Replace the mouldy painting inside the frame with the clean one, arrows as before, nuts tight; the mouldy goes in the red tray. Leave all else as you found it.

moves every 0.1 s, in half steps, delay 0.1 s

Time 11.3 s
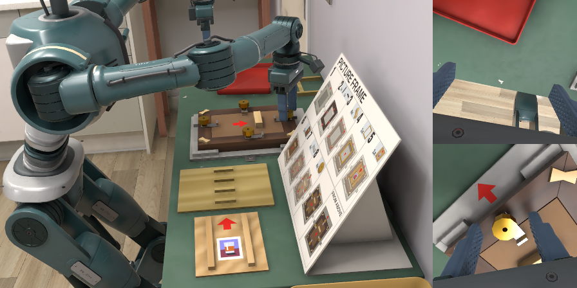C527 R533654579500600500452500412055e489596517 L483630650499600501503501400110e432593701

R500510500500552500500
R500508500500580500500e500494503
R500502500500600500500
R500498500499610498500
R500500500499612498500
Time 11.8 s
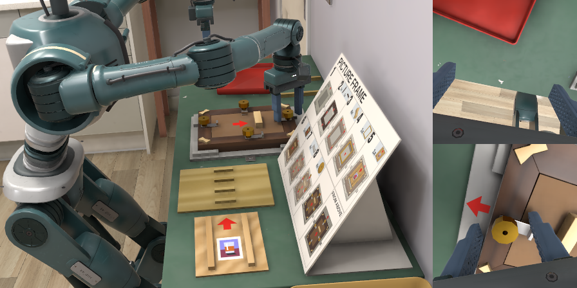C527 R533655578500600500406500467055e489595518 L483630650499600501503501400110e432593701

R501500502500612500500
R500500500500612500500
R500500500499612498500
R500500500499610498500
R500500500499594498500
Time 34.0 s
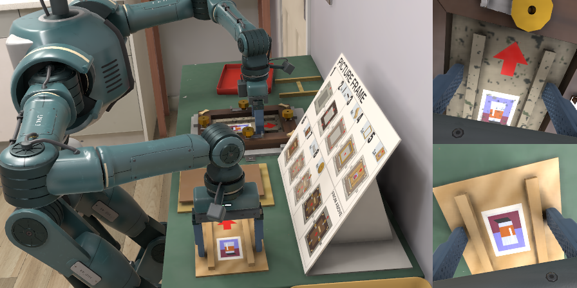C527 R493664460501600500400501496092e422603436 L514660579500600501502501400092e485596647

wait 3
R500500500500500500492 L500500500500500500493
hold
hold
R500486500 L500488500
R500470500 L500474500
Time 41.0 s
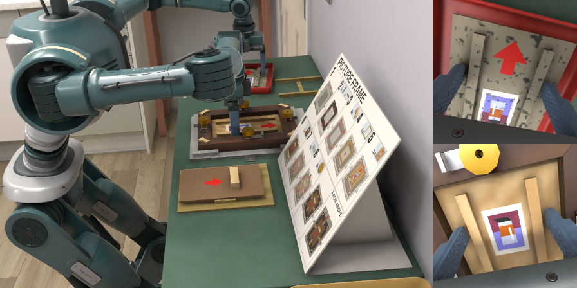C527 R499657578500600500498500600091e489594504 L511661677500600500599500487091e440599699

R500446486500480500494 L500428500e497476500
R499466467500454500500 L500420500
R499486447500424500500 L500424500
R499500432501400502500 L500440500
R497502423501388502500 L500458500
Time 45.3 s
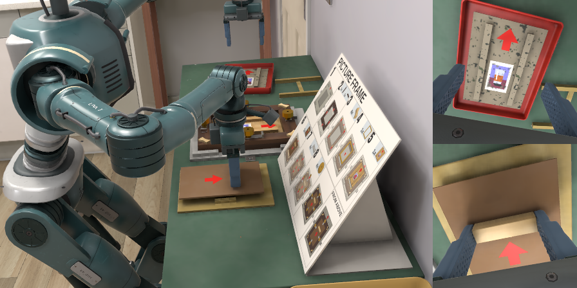C527 R497654516501600500502500400068e459601451 L511639677500600500599500487091e440593698

R505438521
R513456542
R522478573e557480553
R528492598e572486574
R532500615e577486595
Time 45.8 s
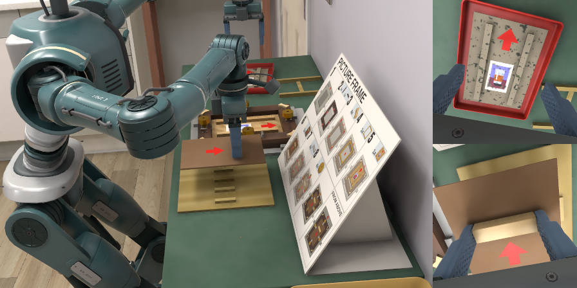C527 R500644528500600500502500400068e471595463 L511638677500600500599500487091e440592698

R534502621
R535500622
R533498623
R534500621
R532500612
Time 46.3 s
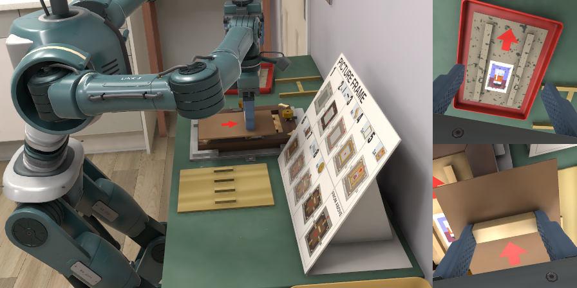C527 R510644564500600500502500400068e487594493 L511638677500600500599500487091e440592698

R525506588
R517514559
R511518529
R504518509
R501512502
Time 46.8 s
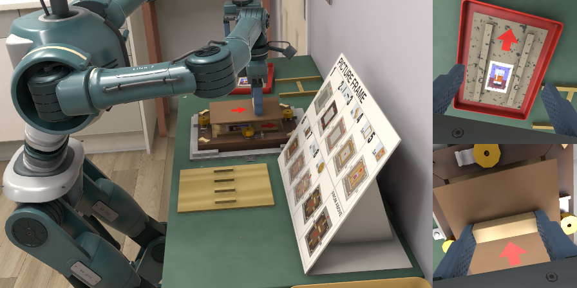C527 R514648578500600500502500400068e489596507 L511639677500600500599500487091e440592698

hold
hold
hold
R499500498
R499506498500502500500
R499510498499502498500
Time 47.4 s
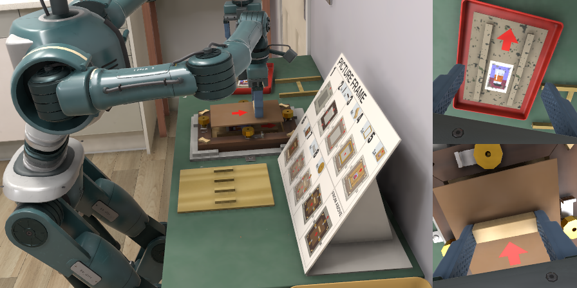C527 R514649578500600501502501400068e489597507 L511639677500600500599500487091e440592698

R502510499496500498500
R502510499495500496500
R500510500495500496500
R500510500496500498500
R500510500
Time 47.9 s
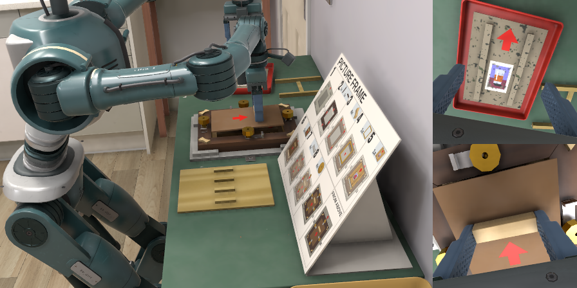C527 R514652578503600497502497400068e490597508 L511639677500600500599500487091e440592698

R500510500
R500510500
R500508500
R497504502
R495504503501500502500
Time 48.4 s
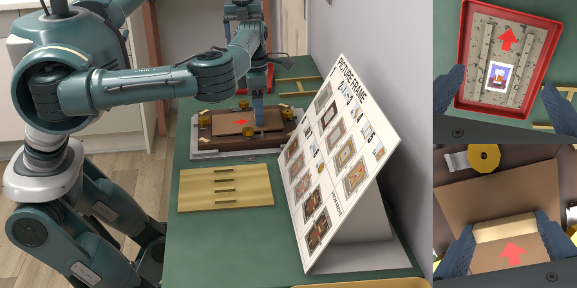C527 R514655578503600496501496400068e490598508 L511639677500600500599500487091e440592698

R497506502505500504500
R500508500506500505500
R502506499505500504500
R502506499
hold
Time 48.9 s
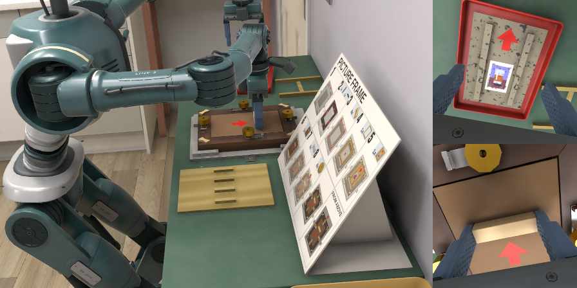C527 R514656578500600501502501400068e490600507 L511638677500600500599500487091e440592698

hold
R500504500499500498510
R500504500499500498509
hold
hold
R500494500
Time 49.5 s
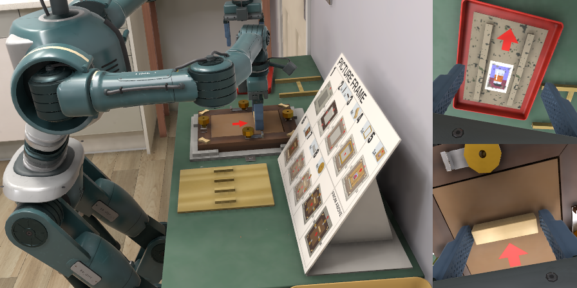C527 R514657578501600500502500400077e490600507 L511639677500600500599500487091e440592698

R500478500
R496464501500504500500
R483464500500518500500
R463470499500540500478
R432484497500568500500
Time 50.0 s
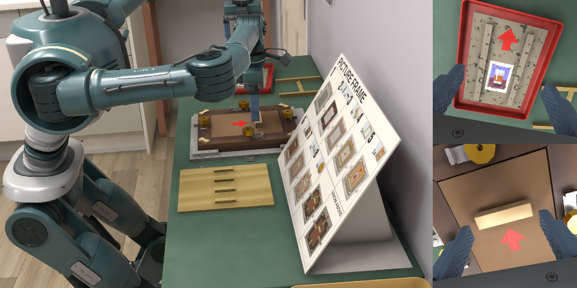C527 R510649578500600500487500401073e489596506 L511639677500600500599500487091e440592698

R406496498500588500500e496482481
R388500498500588500500
R386502498498576501500
R411510499498546501500
R441520500500518500500
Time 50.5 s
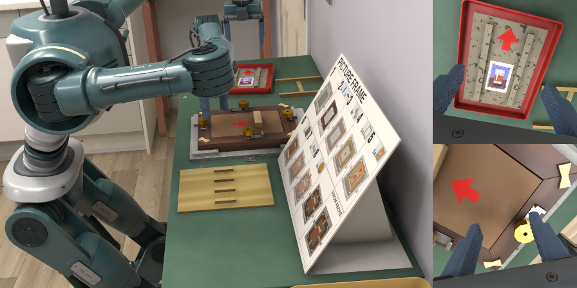C527 R483649578501600500428500430055e489593503 L511638677500600500599500487091e440592698

R471530501501500502500
R492534499501484502500
R500522500500452503500
R500508500500420500500
R501500502500400500500
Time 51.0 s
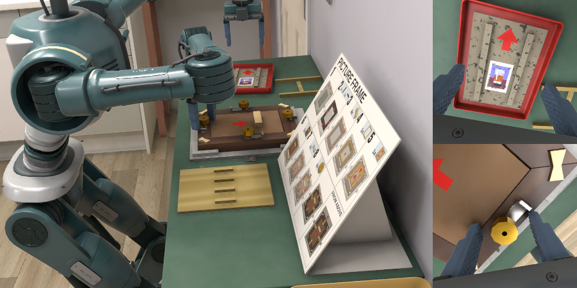C527 R479656578500600500462500407055e489597503 L511639677500600500599500487091e440592698

R500500500501392502500
R500500500501390502500
R500500500500390500500
R500500500498388501500
R500500500498392501500
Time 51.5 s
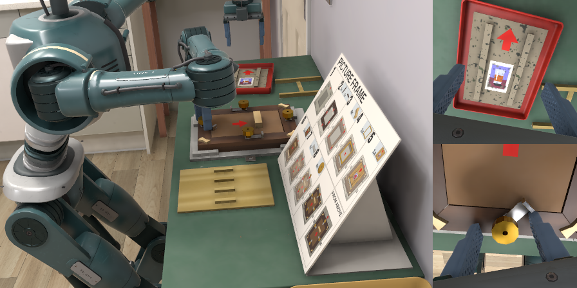C527 R479655578500600500551500414055e489598503 L511638677500600500599500487091e440592698

R502500499501412502500
R500500500501438502461
R500500500500466500500
hold
hold
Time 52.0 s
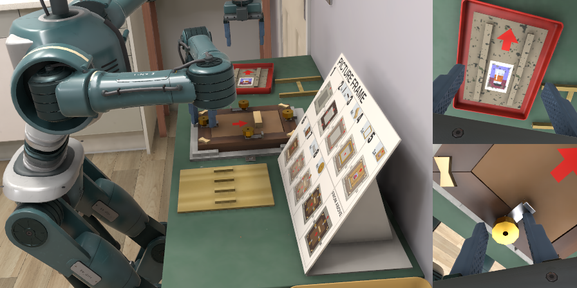C527 R480655578500600500586500449028e489599503 L511639677500600500599500487091e440592699

hold
hold
R500500500500504500500
R500500500500520500500e500492503
R500500500500542500500
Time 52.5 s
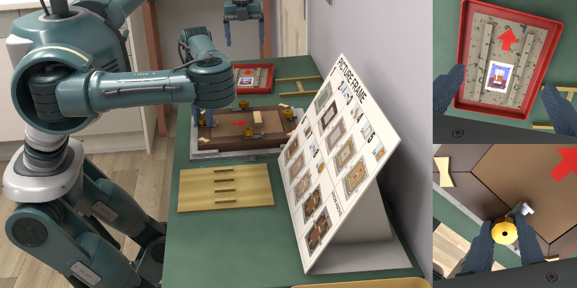C527 R480655578500600500583500444026e489599503 L511638677500600500599500487091e440592699

R500500500499572498500
R500500500499598498500
R500500500499608498500
R500500500499610498500
R500500500499610498500
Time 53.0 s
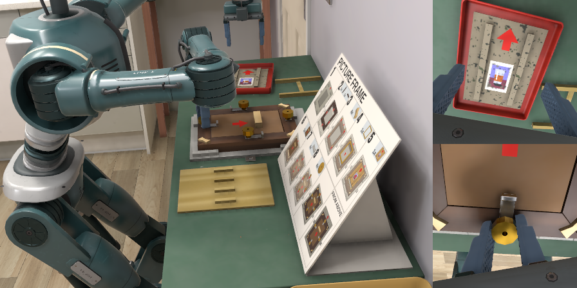C527 R480655578500600500512500401026e489598503 L511639677500600500599500487091e440592699

R500500500499606498500
R500500500497584500500
R500500500497558500500e500488503
R500500500497532500500
hold
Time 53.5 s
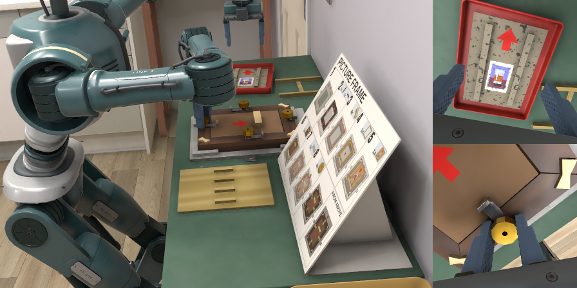C527 R480655578499600501448501414026e489597503 L511639677500600500599500487091e440593698

R500500500496504498500
hold
hold
R500500500497502500510
R500500500497502500509
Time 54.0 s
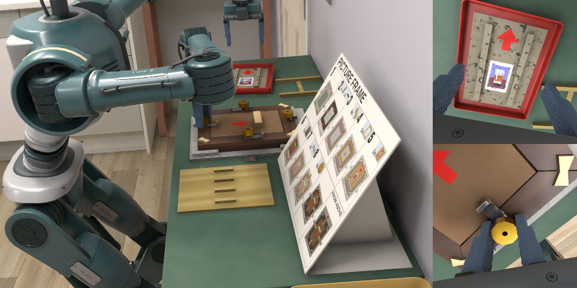C527 R480655578500600501448501415026e489596503 L511638677500600500599500487091e440593698

hold
hold
R502498499
R502482499
R504466502500504500520
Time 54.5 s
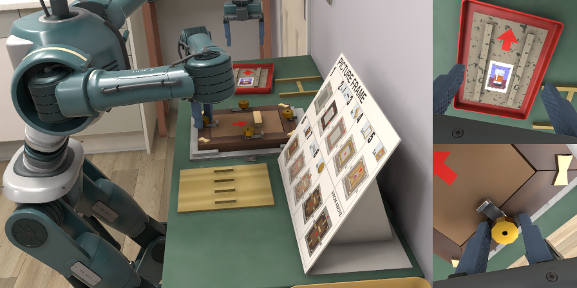C527 R480654578500600500447500415035e489595503 L511639677500600500599500487091e440593698

R518466515500524500500
R538478529500550500500
R567490553500582500500
R588498570499604498500
R594500573499614498500
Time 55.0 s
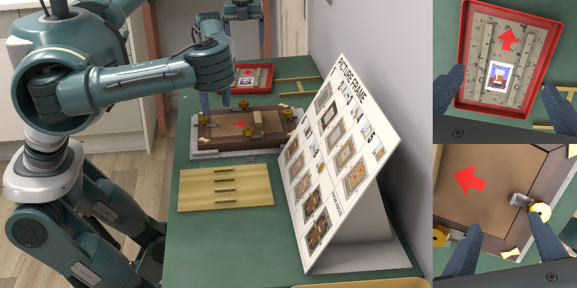C527 R495649590500600499406499467055e489593513 L511639677500600500599500487091e440593698

R585500568500616497500
R558500544500616497500
R529502521500612497500
R510506507500600497500
R502512503500584497500
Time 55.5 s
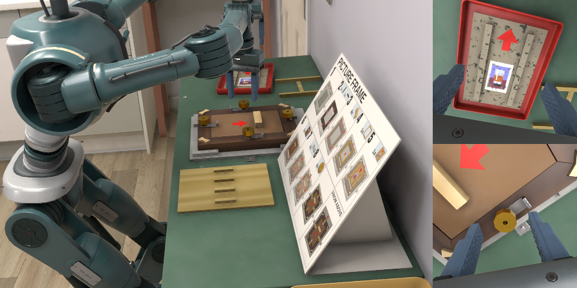C527 R506649598500600500417500555055e488592526 L511638677500600500599500487091e440593698

R500526500500548497500
R500538500500510500500
R502530499500466500500
R500512500500430500500
R500502500500404500500
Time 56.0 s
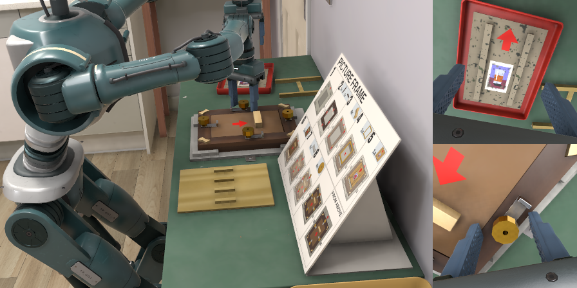C527 R506655599500600500414500552055e488595526 L511639677500600500599500487091e440593698

R500500500501390502500
R499500498500386503500
R499500498498384501500
R498500501501384502500
R498500501501388502500
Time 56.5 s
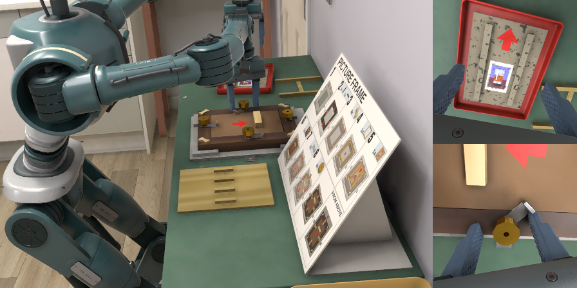C527 R506656599500600500418500443055e489597525 L511639677500600500599500487091e440593698

R502500499500408500500
R500500500500432500462
R499500498498462501500
hold
hold
